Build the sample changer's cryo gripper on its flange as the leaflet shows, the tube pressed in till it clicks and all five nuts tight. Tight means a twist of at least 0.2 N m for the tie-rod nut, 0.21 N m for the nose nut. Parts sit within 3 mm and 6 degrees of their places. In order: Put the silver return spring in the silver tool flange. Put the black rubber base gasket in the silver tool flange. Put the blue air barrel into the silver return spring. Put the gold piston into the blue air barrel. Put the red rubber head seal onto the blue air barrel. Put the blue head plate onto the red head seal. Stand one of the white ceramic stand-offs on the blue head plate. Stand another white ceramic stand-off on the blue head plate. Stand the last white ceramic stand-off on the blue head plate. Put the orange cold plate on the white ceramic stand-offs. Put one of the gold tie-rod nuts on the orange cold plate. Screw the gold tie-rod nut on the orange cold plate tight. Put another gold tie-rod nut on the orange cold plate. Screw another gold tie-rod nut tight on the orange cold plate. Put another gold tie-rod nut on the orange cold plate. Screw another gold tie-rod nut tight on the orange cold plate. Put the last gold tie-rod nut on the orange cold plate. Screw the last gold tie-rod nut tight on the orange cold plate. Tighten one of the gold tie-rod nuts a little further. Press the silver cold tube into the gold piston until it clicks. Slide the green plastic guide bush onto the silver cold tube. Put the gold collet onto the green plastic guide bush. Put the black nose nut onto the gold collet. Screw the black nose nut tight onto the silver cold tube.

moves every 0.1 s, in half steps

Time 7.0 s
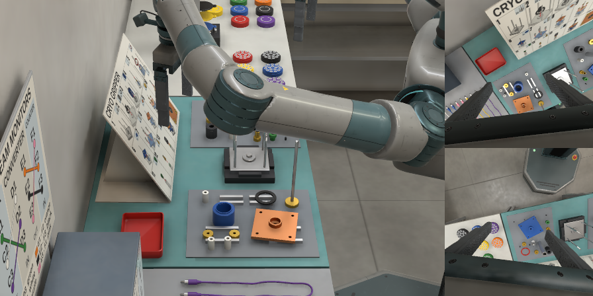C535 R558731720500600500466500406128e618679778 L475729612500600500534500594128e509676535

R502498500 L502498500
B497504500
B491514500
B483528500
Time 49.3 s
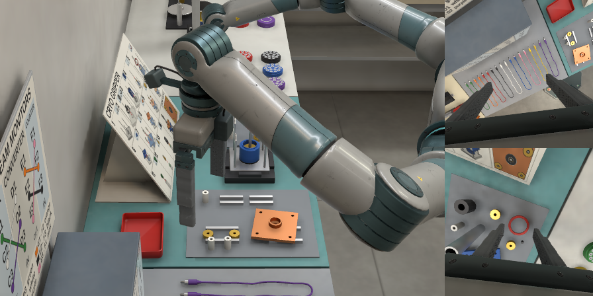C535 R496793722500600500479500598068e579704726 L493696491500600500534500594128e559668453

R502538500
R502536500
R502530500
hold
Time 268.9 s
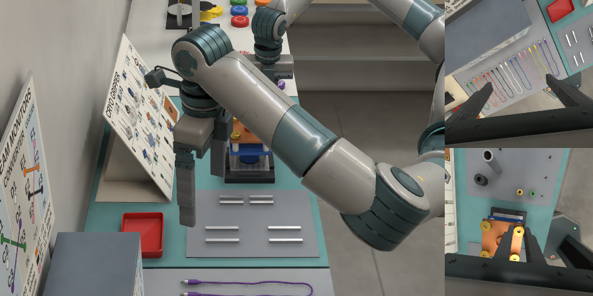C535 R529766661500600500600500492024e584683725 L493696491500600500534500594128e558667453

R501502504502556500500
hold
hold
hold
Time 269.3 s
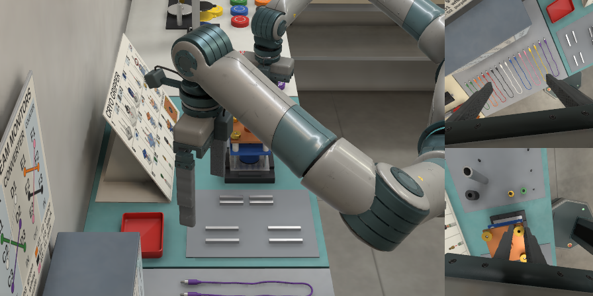C535 R529766661500600500595500468024e584682724 L493696491500600500534500594128e558667453

hold
R501502504500472500510e498502498
R501502504500440500507
R501502504500404500500
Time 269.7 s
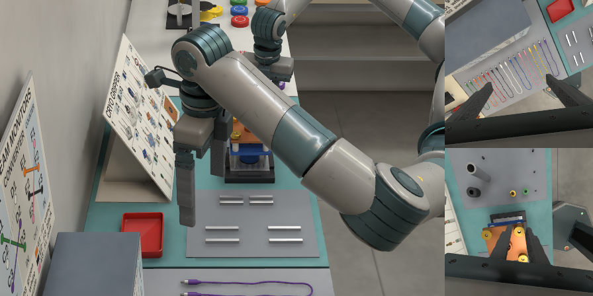C535 R529767661500600500598500480031e584682724 L493696491500600500534500594128e558667453

R502500502500382500500
R504498501500370500500
R504498499500364500500e497522507
R504498501500362500500
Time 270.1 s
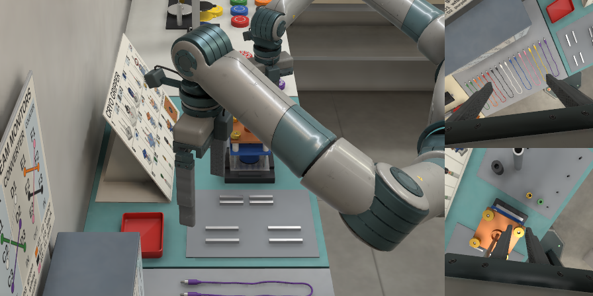C535 R529767661501600500588499547031e583686726 L493696491500600500534500594128e558667453

R502498502500362502500
R502500502498362500500e497522505
R502500500498362500500
R502498502498362500500
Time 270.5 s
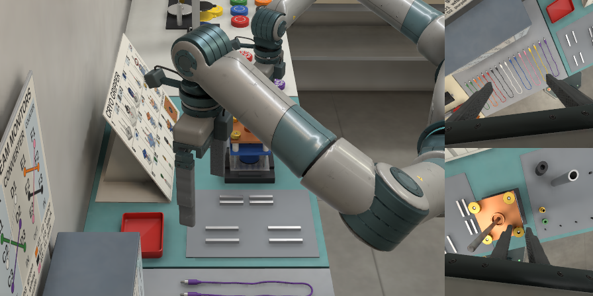C535 R529767661500600500529500596031e583689726 L493696491500600500534500594128e558667453

R502498502500362502500
R502498502500362502500e497520503
R502498500500362500500
R504500499500362500500
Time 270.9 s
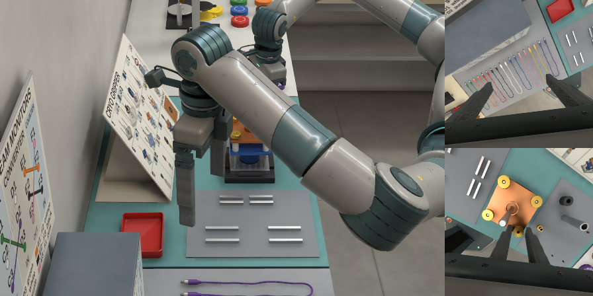C535 R529767662500600500462500592031e583693727 L493696491500600500534500594128e558667453

R504500499498362500500e498516502
R502498502498362500500
R502498502500362500500
R502498502500360500500
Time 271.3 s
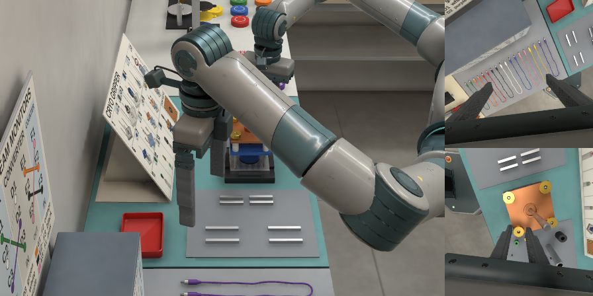C535 R529767661500600499404500529031e583695728 L493696491500600500534500594128e558668453

R502500502500360500500
R502500502500362500500e496518501
R504500501500362500500
R504498501500362500500
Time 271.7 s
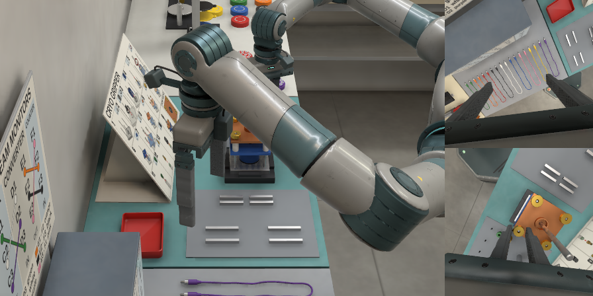C535 R529767661500600500412500453031e582699728 L493696491500600500534500594128e558668453

R504498499500362500500e496512499
R502498500500362500500
R502500502500362500500
R502500502500362500500
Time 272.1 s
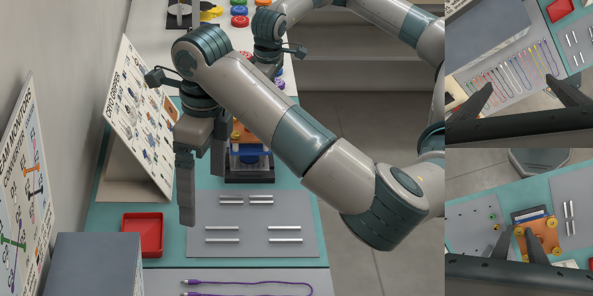C535 R529767661501600500471500404031e582701728 L493696491500600500534500594128e558668453

R502498502498362500500e496516499
R502498502500362500500
R504498501500368500500
R504500499500404500500
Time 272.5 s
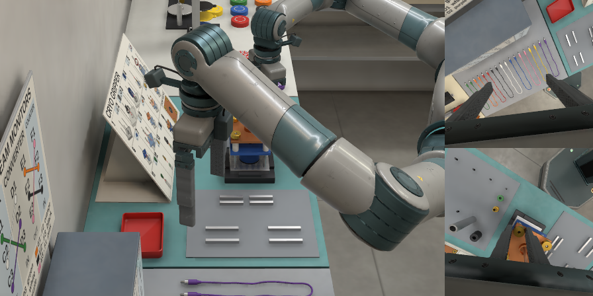C535 R529767661501600500538500407031e581703728 L493696491500600500534500594128e558667453

R502498500
R502498502
hold
hold
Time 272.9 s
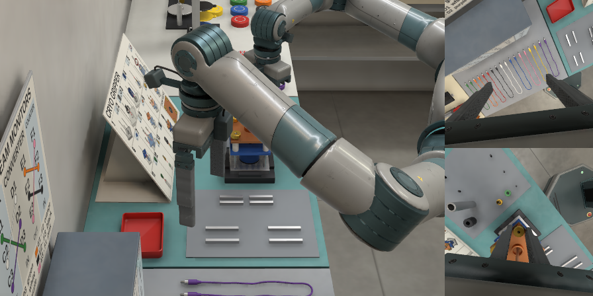C535 R529767661501600500565499424031e581704728 L493696491500600500534500594128e558667453

hold
R502498502500500500480
hold
hold
hold
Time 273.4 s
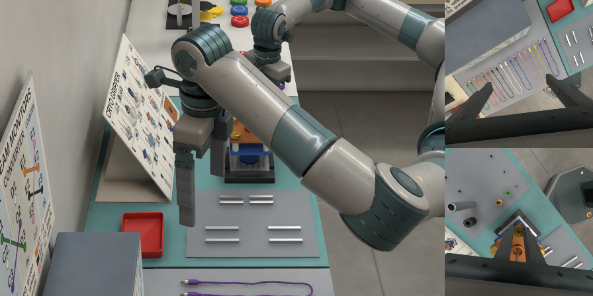C535 R529767661501600500565499424023e581704728 L493696491500600500534500594128e558667453

R502498502500516500500
R502498502500544500500e502492502
R502498502500576500500
R502498502500606500500
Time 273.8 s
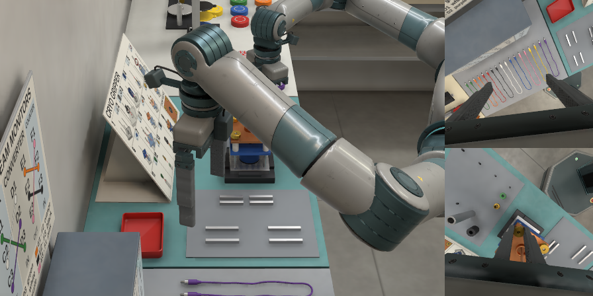C535 R529767661501600500549499413023e581703728 L493696491500600500534500594128e558667453

R502498502500624500500
R502498502500634500500e502488500
R502500502502636500500
R502500502502638500500
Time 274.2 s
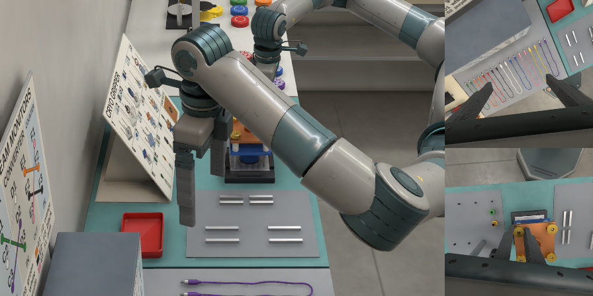C535 R529767661501600499470499405023e582702728 L493696491500600500534500594128e558667453

R502500502502638500500e499482496
R502500502502638500500
R502500502500638500500
R502500502500638500500
